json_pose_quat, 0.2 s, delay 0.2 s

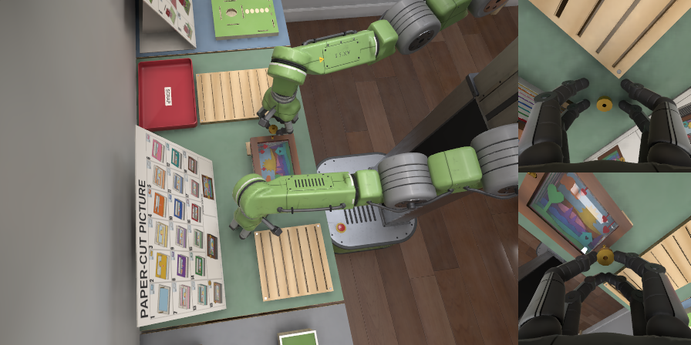R 476 -81 124, 0 0 -100, 75 -67 0, 19, tips 19 -16 146, 18 19 146, -18 6 145, -18 -4 146. L 577 158 15, 0 -1 -100, 77 64 0, 45, tips 18 31 147, 18 -31 147, -18 -31 147, -18 31 147. Base. Camera 624 349 941, -9 -34 -94, -99 13 5
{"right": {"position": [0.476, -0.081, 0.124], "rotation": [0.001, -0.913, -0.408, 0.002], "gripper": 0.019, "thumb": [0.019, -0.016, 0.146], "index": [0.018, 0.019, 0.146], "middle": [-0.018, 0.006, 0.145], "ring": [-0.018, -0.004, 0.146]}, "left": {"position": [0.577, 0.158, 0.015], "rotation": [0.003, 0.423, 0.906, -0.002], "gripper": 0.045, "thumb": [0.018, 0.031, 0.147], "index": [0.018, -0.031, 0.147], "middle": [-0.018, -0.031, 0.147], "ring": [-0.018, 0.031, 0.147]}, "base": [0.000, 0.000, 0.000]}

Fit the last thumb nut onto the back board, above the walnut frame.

{"right": {"gripper": 0.004, "thumb": [0.019, -0.002, 0.139], "index": [0.018, -0.003, 0.137], "middle": [-0.018, -0.014, 0.135], "ring": [-0.018, 0.014, 0.135]}, "left": {"gripper": 0.029, "thumb": [0.018, 0.022, 0.147], "index": [0.018, -0.023, 0.147], "middle": [-0.018, -0.023, 0.147], "ring": [-0.018, 0.022, 0.146]}}
